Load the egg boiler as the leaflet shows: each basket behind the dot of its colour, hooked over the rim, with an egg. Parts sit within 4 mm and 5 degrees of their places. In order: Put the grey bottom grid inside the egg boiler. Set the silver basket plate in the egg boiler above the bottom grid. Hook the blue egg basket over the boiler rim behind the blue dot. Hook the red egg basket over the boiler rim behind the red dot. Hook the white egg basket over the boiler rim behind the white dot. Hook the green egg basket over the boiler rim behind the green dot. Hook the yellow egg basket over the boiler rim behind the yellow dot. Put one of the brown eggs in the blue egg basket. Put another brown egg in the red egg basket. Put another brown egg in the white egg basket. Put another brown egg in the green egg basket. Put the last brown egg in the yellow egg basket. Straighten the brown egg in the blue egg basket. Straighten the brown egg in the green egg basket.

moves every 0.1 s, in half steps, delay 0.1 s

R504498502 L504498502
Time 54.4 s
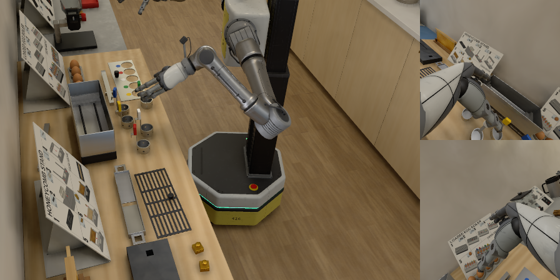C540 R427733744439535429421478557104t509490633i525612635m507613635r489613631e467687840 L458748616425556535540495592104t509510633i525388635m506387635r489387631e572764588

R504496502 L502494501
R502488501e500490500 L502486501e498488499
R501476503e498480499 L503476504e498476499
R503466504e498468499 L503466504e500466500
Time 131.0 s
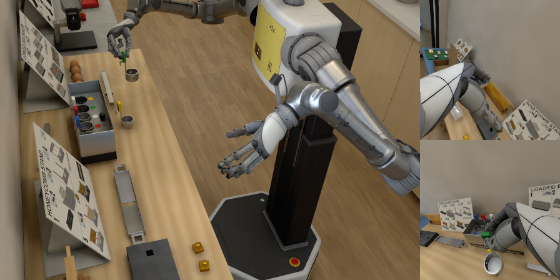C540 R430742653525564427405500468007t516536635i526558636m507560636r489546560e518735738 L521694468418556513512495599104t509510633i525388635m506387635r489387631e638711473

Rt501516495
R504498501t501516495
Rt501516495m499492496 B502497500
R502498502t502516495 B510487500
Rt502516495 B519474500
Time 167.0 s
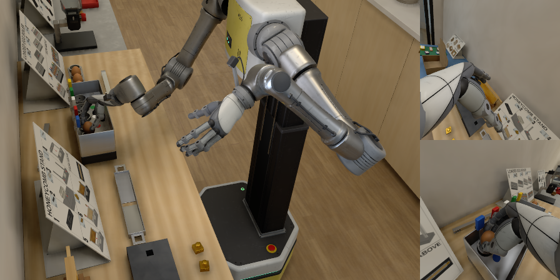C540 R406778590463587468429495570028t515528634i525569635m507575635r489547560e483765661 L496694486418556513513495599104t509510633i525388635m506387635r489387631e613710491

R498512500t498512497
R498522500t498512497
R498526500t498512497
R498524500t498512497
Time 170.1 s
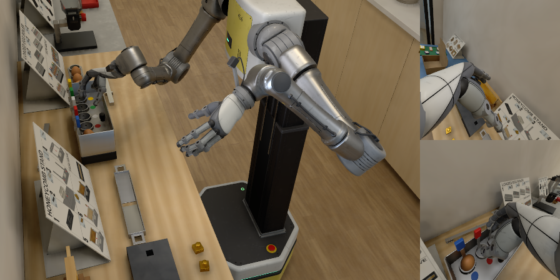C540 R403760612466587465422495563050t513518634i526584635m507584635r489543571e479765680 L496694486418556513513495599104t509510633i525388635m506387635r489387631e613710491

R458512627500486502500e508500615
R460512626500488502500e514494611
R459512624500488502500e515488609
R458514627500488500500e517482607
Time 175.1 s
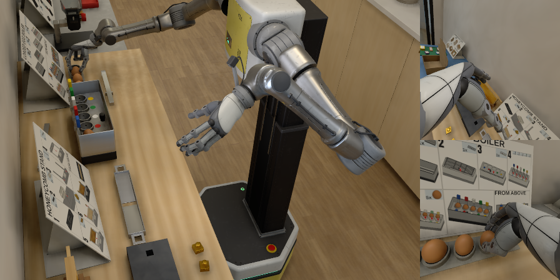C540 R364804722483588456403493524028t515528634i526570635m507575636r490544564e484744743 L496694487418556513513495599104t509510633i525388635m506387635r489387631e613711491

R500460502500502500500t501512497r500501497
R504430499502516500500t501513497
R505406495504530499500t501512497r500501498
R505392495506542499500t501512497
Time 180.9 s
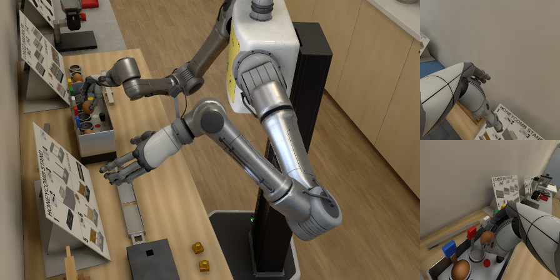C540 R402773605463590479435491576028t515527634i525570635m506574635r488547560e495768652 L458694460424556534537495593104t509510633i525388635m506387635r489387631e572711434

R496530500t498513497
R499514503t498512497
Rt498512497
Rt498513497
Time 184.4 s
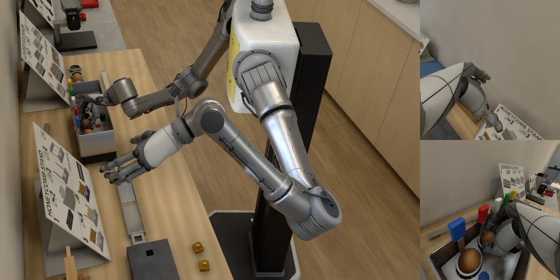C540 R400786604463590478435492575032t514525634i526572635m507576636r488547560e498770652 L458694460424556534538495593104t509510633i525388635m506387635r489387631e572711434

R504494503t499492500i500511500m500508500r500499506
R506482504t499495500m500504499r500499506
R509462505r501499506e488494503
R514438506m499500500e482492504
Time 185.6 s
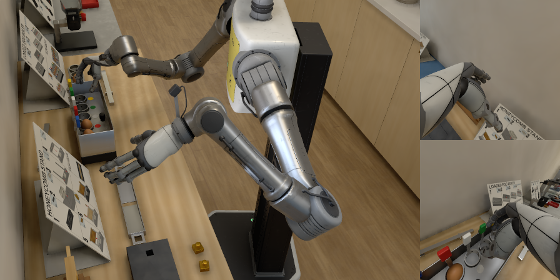C540 R394762638467590471424493565050t513517634i526583635m506584636r489544571e497762678 L458694460424556534538495593104t509510633i525388635m506387635r489387631e572711434

R456518633499486503500e523468584
R457518635499486503500e521462579
R457518635499488503500e515458573
R455520635496488502500
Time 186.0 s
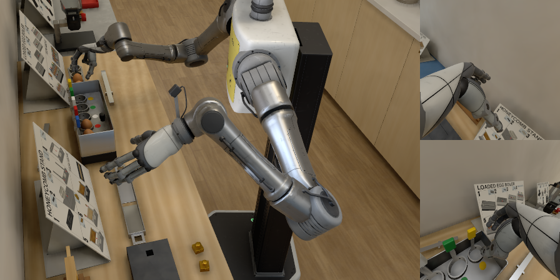C540 R385766664469589467418492556050t513517634i526583635m506584636r489544571e500754695 L458694460424556534538495593104t509510633i525388635m506387635r489387631e572711435

R455520635496488502500
R454520634499486503500
R455528631499486503500
R459548622499486503500
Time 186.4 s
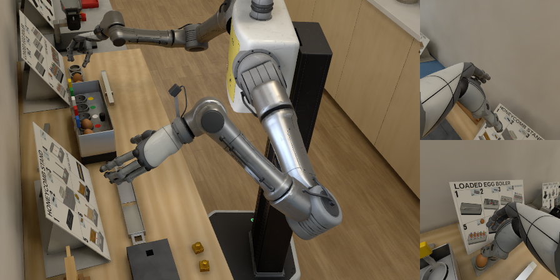C540 R375771691473589463412493547050t513517634i526583635m506584636r489544571e499743705 L458694460424556534538495593104t509510633i525388635m506387635r489387631e572711435

R465572606499488503500
R475598577499490503500
R485604547499494503500
R496584520501498502500
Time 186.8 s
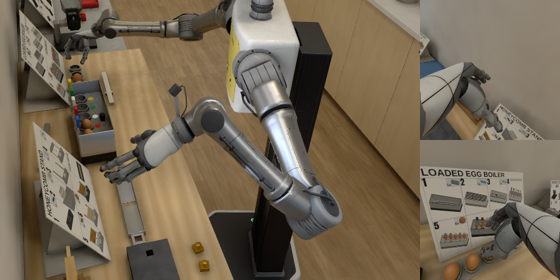C540 R369786706475588459409493540050t513517634i526583635m506584636r489544571e492739705 L458694460424556534538495593104t509510633i525388635m506387635r489387631e572711435

R503554505
R503526501
R503510501
hold
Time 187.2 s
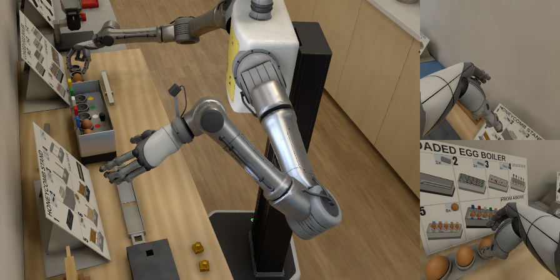C540 R369796708475588459409492540050t513517634i526583635m506584636r489544571e491740703 L458694460424556534538495593104t509510633i525388635m506387635r489387631e572711435

hold
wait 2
R502498499
hold
R503498496
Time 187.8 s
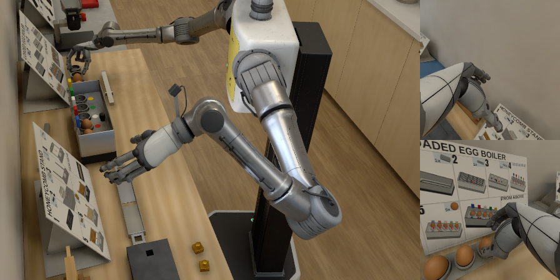C540 R369796708475588460409492540050t513517634i526583635m506584636r489544571e491741703 L458694460424556534538495593104t509510633i525388635m506387635r489387631e572711435

hold
hold
hold
R502510499t500503500i500498500m500497500
R502520499t501505500i500495500m500495500
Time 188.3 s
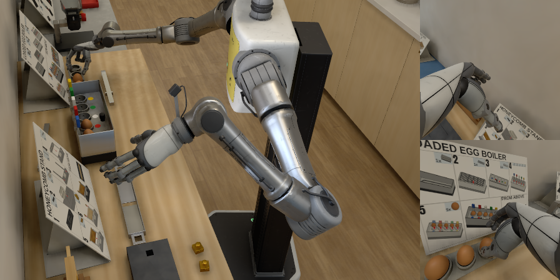C540 R369797707475588460409492540049t513518634i526583635m506583636r489544571e491741702 L458694460424556534538495593104t509510633i525388635m506387635r489387631e572711435

R501528497t501505500m500495500
R502526499t501505500i500495500m500495500
R503526501t501504500i500495500m500495500
R503522501t501504500i500495500m500495500
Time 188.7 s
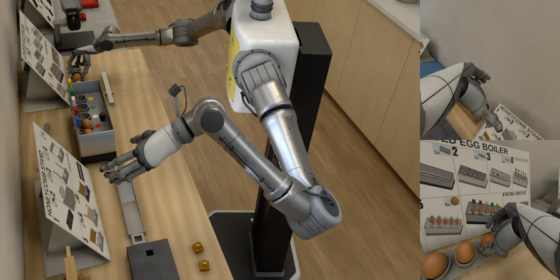C540 R369802707475588460409492540038t514523634i526577635m506577636r489544571e489742700 L458694460424556534538495593104t509510633i525388635m506387635r489387631e572711435

Rt501504500i500495500m500494500
R503502501t501504500i500495500m500499500
Rt500499500i500495500
Ri500495500
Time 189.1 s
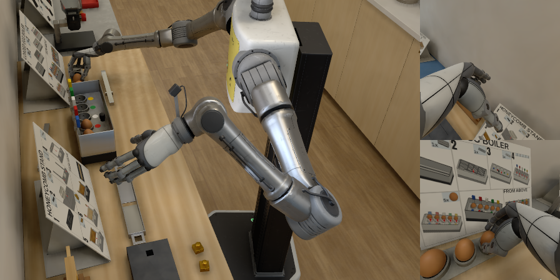C540 R369804707475588460409492540031t514526635i526570635m506575636r489544571e489742699 L458694460424556534538495593104t509510633i525388635m506387635r489387631e572711435

Ri500495500
Rt501507499i499500500m500497499r500500499
Rt501513498i499499499m500495498r500500497
Rt502517496i499496498m500493497
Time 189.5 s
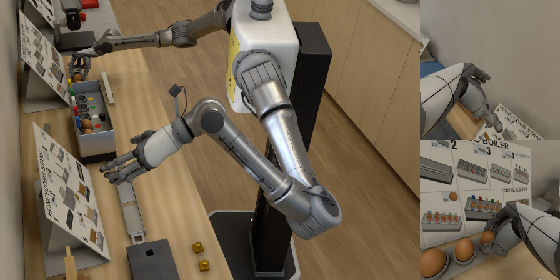C540 R369804707475588460409492540029t515526634i526569636m507575636r489544570e489742699 L458694460424556534538495593104t509510633i525388635m506387635r489387631e572711435

Rt501514497i499494498r500500497
Rt501513497i499493498m500492498r500500497
R502496499t501513497r500500497
R502492499t501513497r500501497
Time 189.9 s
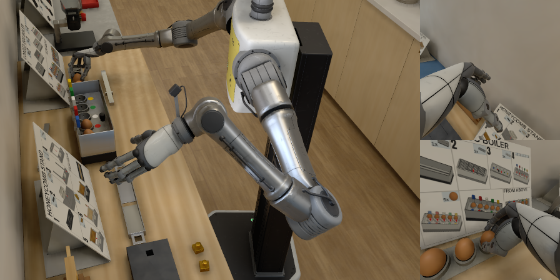C540 R369804707475588460409492540028t515527634i526569635m507575635r489544567e489742699 L458694460424556534538495593104t509510633i525388635m506387635r489387631e572711434

R501480502t501513497r500501497
R501460502t501513497r500501497
R503426501t501513497r500501497
R505394496500502500500t501513497e520476537
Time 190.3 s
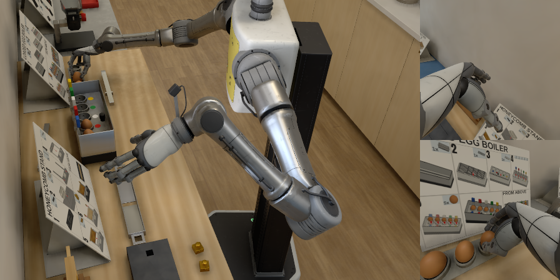C540 R369797707475588460409492540028t515527634i526569635m507575636r489545562e491741702 L458694460424556534538495593104t509510633i525388635m506387635r489387631e572711435

R506372486500508500500t501513497r500501498e523476538
R512370470502514499500t501513497
R523386438502518499500t501513497i499494498r500501499
R531408409502520499500t501513497
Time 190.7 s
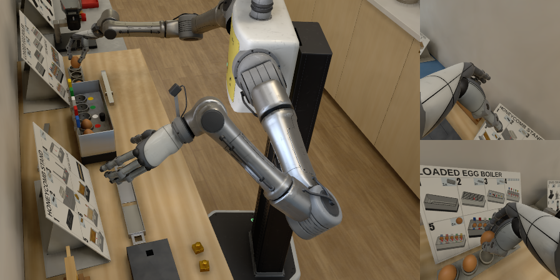C540 R371774703472589463412492547028t515527634i526569635m507575636r489546560e497739708 L458694460424556534538495593104t509510633i525388635m506387635r489387631e572711435

R541444382499518498500t501513497
R543470373499516498500t501513497i499495499
R546492366501514497500t501513497
R546498366502514499500t501513497
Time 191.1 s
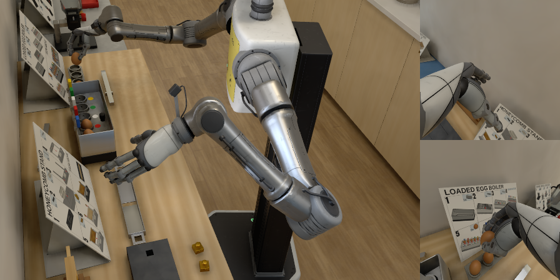C540 R380764677468589468420492559028t515527634i526569635m507575636r489547560e499749700 L458694460424556534537495593104t509510633i525388635m506387635r489387631e572711434

R547502364501514497500t500513497e491548431
R547502364499514498500t500513497e484544426
R545500365499514498500t500513497e480540418
R545500365501514497500t500513497e478538409
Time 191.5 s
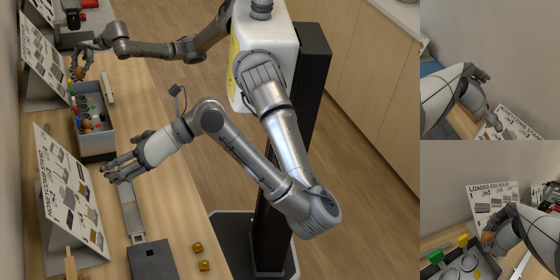C540 R389765650465589473427492567028t515527634i526569635m507575636r489547560e497759685 L458694460424556533537495593104t509510633i525388635m506387635r489387631e572711434

R545502365501514497500t500513497e477532402
R543510370501514497500t500513497e480528401
R532538391501512497500t500513497e492524415
R513562418501508497500t500513497e502520437
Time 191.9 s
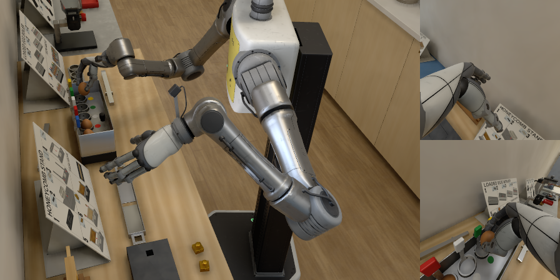C540 R397768624463590477434492575028t515527634i526569635m507575636r489547560e494765666 L458694460424556534537495593104t509510633i525388635m506387635r489387631e572711434

R502566454t500513497e509514464
R497548484t500513497e509508487
R497526499t500513497
R501510502t500513497
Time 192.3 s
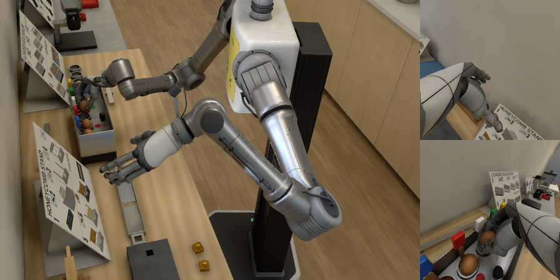C540 R396778618464590478435492576028t515527634i526569635m507575636r489547560e496767662 L458694460424556534538495593104t509510633i525388635m506387635r489387631e572711434

Rt500513497
Rt500513497
Rt500513497
Rt500513497
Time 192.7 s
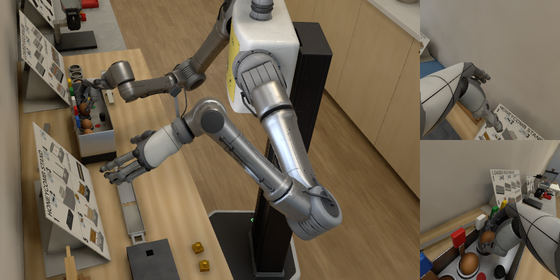C540 R396779618464590478435492575028t515527634i526569635m507575636r489547560e496767662 L458694460424556534538495593104t509510633i525388635m506387635r489387631e572711434

Rt500513497
Rt500513497
R502498504t500513497
R503498505t500513497
Rt500513497
Rt500513497
R501498502t500513497
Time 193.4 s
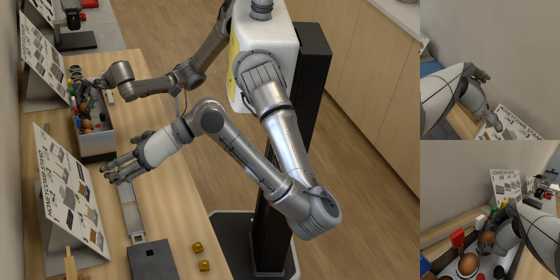C540 R396779619464590478435492575028t515527634i526569635m507575636r489547560e496767662 L458694460424556534538495593104t509510633i525388635m506387635r489387631e572711434

Rt500513497
R500504500t500513497
R498514501t500513497
R497522499t500513497
R498524501t500513497
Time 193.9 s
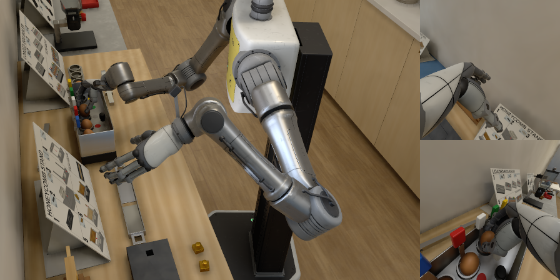C540 R395782618464591478435492575028t515527634i526569635m507575636r489547560e497767661 L458694460424556534538495593104t509510633i525388635m506387635r489387631e572711434

R498522501t500513497
R499518503t499513497
R501512502t499513497
R501506502t499513497
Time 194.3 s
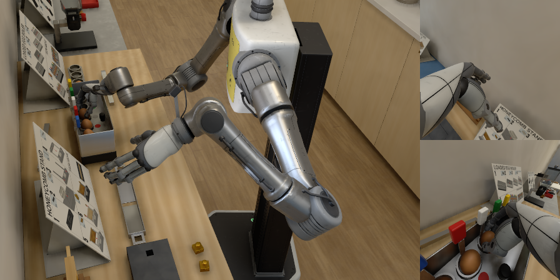C540 R395786618464590478435492575028t515527634i526569635m507575636r489547560e498768661 L458694460424556534538495593104t509510633i525388635m506387635r489387631e572711434

R501502502t499513497
Rt499513497
Rt499513497
Rt499513497
Rt499513497
R503500501t500507499i500497499m500496499
Rt500500499i500499500m500499500
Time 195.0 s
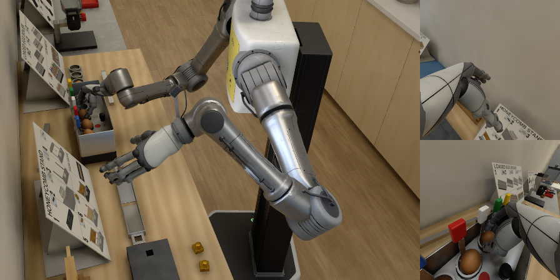C540 R395786618464590478435492575028t515527634i526569635m507575636r489547560e498768661 L458694460424556534538495593104t509510633i525388635m506387635r489387631e572711434

Rt500499500i500501500m500501500
R502500504
Rt500499500i500502500m500502500
Rt500499500i500502500
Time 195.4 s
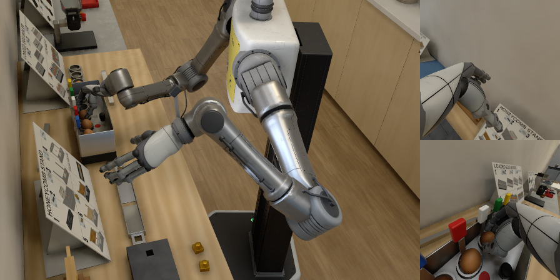C540 R395787618464590478435492575031t514526634i526570635m507576636r489547560e498768661 L458694460424556534538495593104t509510633i525388635m506387635r489387631e572711434

Rt499495500i500506500m500505500r500500501
Rt499493500i500511500m500507500r500498505
R504490503t499493500i500512500m500507499r500499505
R506476504m500503499r500499506e493496504
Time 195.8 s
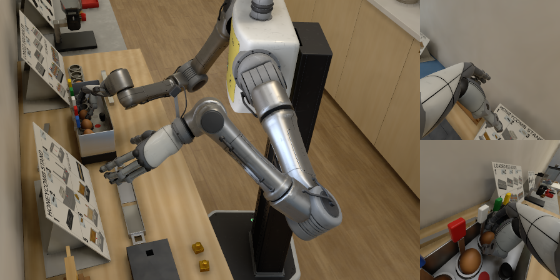C540 R395787618464590478435492575044t514520634i526579635m507582636r489545563e498768661 L458694460424556534538495593104t509510633i525388635m506387635r489387631e572711434

R511454504r500499506e487492506
R515432508e484490508
R514412524498494501500r500499503e482486522
R509400551498484501500e482478549
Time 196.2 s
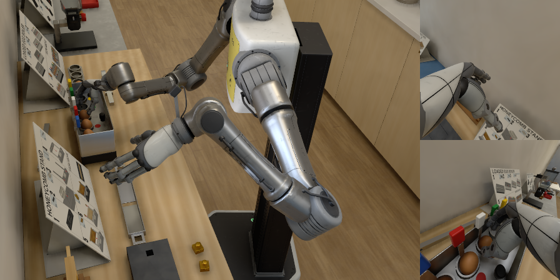C540 R397774620463590477434492575051t513517634i526584635m507584635r489544570e496766664 L458694460424556534538495593104t509510633i525388635m506387635r489387631e572711434

R496414582498476501500e490470580
R479450612498472501500t500501500e508464603
R463486629498470501500e524460608
R457510635498472501500e530458603
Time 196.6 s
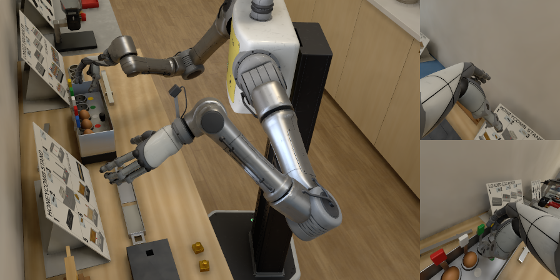C540 R393762640468590470421493561050t513517634i526584635m507584635r489544571e497759683 L458694460424556534538495593104t509510633i525388635m506387635r489387631e572711434

R456522633497476504500e529456592
R455526631497478504500
R455528631497478504500
R455530631496476502500
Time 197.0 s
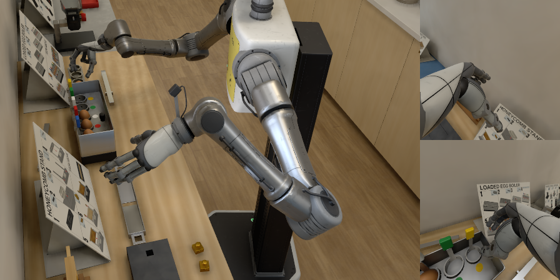C540 R385767663473589464413493548050t513518634i526584635m507584635r489544571e501750700 L458694460424556534538495593104t509510633i525388635m506387635r489387631e572711435

R457544627496474502500
R459562618497474504500
R469586595499476503500
R479604566499482503500
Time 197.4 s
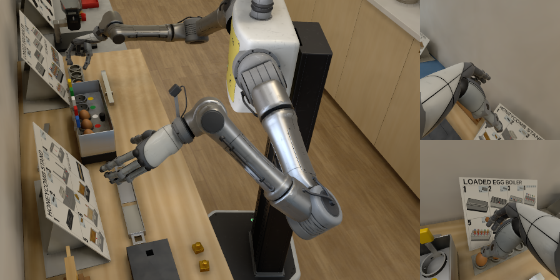C540 R376777686480588457405493530050t513518634i526584635m507584635r489544571e498739709 L458694460424556534538495593104t509510633i525388635m506387635r489387631e572711435

R490598538499490503500
R497574517
R503544505
R504520500
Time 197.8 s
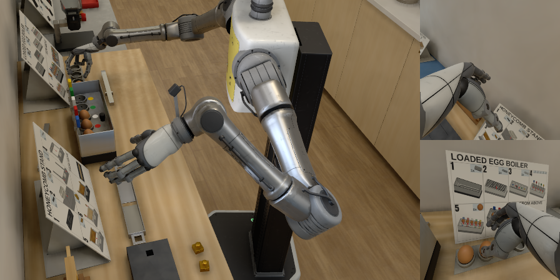C540 R374795693482588455403492523050t513518634i526584635m507584635r489544571e495740706 L458694460424556534538495593104t509510633i525388635m506387635r489387631e572711435

R503506501
hold
hold
hold
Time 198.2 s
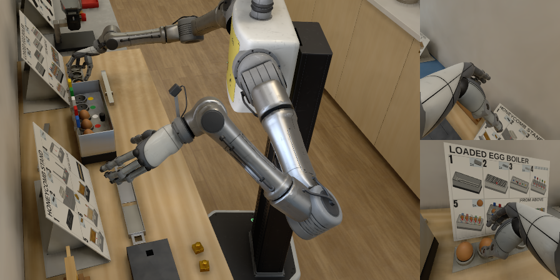C540 R374796693482588456403492524050t513518634i526584635m507584635r489544571e495740705 L458694460424556534538495593104t509510633i525388635m506387635r489387631e572711435

hold
hold
R503498496
hold
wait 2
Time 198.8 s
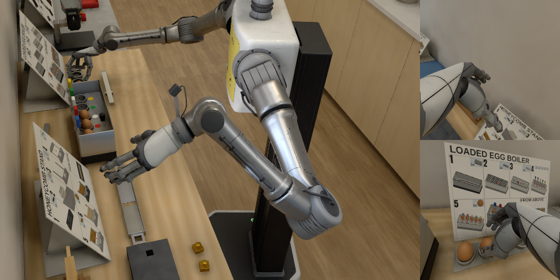C540 R374796693482588456403492524050t513518634i526584635m507584635r489544571e495741705 L458694460424556534538495593104t509510633i525388635m506387635r489387631e572711435

R503510501500498500500t501503500i500497500m500497500
R503520501t501505500i500495500m500495500
R503526501t501505500i500495500
R502526499t501504500i500495500m500495500
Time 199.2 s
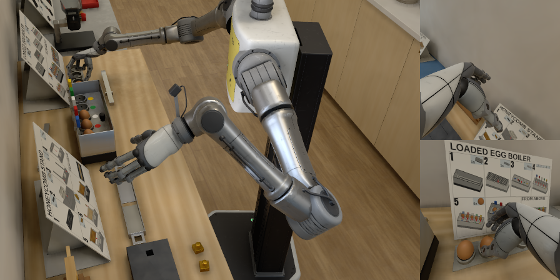C540 R374799693482588456403492523043t514521634i526580635m507580635r489544571e494741704 L458694460424556534538495593104t509510633i525388635m506387635r489387631e572711435

R502524499t501504500i500495500m500496500
R503520501t501504500i500495500m500495500
R503512501t501504500i500495500m500496500
Rt501504500i500495500m500499500
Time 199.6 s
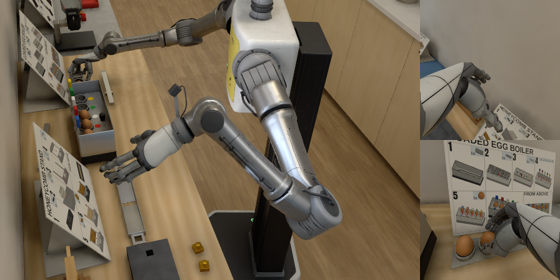C540 R374804693482588456403492523032t515526634i526573635m507575635r489544571e493742702 L458694460424556534538495593104t509510633i525388635m506387635r489387631e572711435

Rt500499500i500495500m500501500
Ri500495500
Rt500504499i499499499m500498499
Rt501510498i499498499m500495499r500500499
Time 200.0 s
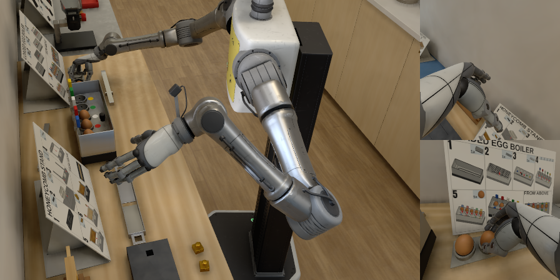C540 R374804693482588456403492523031t514525634i526570636m507576635r489544571e493743702 L458694460424556534538495593104t509510633i525388635m506387635r489387631e572711435

Rt501515497i499496498m500494498r500500497
Rt501510498i499496499m500495499
Rt501510498i499495499r500500497
Rt501510498m499494499r500500497
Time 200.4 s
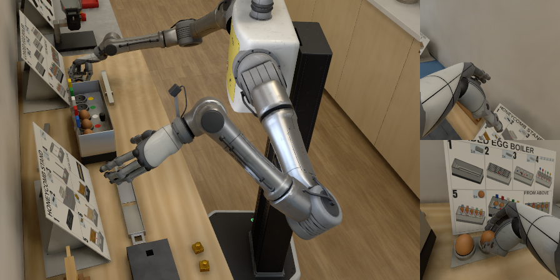C540 R374804693482588456403492523029t515528634i526571635m507575635r489544568e493743702 L458694460424556534538495593104t509510633i525388635m506387635r489387631e572711435

R501498502t501511498i499494499m499493498r500500497
R501492502t501512498r500501497
R503480501t501513497r500501497
R502460499t501514497i499494498m500492498r500501497
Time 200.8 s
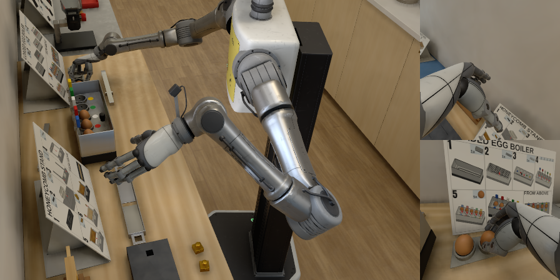C540 R374804693482588456403492523026t515529634i525569635m506575635r489544564e494742703 L458694460424556534538495593104t509510633i525388635m506387635r489387631e572711435

R503426496500504500500t500511498i500496499m500491498r500501497
R506396490500508500500t499503500m500497500r500501498
R515380471502516499500t499502500i500498500m500499500r500501499
R521382452502522499500t499493503i501504502m501502502r500498511
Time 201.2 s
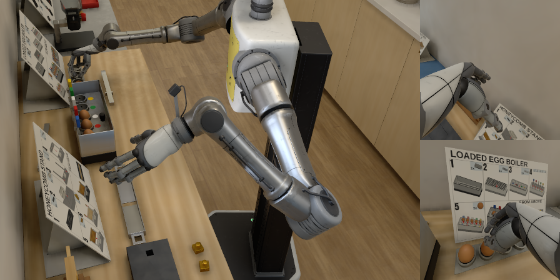C540 R375784690480588458405492529008t517541632i525563634m506567634r489546561e498740708 L458694460424556534538495593104t509510633i525388635m506387635r489387631e572711435

R517422461502518499500t499496502i501500501m501499501
Rt500500502i501498501m500497501
R501498497t501504500i500495500m500495500r500500502
Rt501505500i500495500m500495500
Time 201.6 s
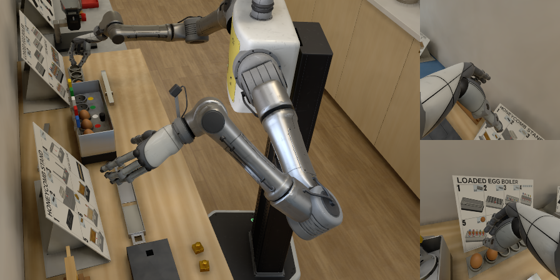C540 R377775685477589460407492537008t517539635i526562635m507565635r489544572e500742707 L458694460424556534538495593104t509510633i525388635m506387635r489387631e572711435

Rt501505500i500495500m500495500
Rt501504500i500495500m500495500
Rt500501500i500499500m500499500
R500502504t499494500i499507500m500505500
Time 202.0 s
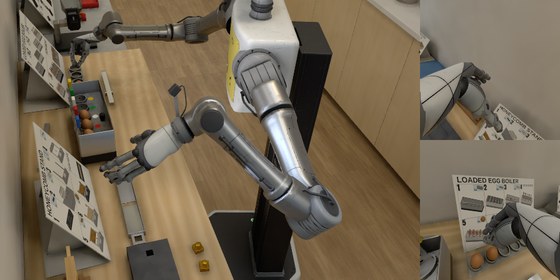C540 R377775686477589460407492537000t517543634i526557636m507559635r489544572e500742708 L458694460424556534538495593104t509510633i525388635m506387635r489387631e572711435

R497510512500498500500t498490500i500511500m500509500
R493530526498492501500t498488500i500512500m500510500
R488554539498486501500t498489500i500511500m500511500
R488572539498484501500t498489500i500511500m500511500
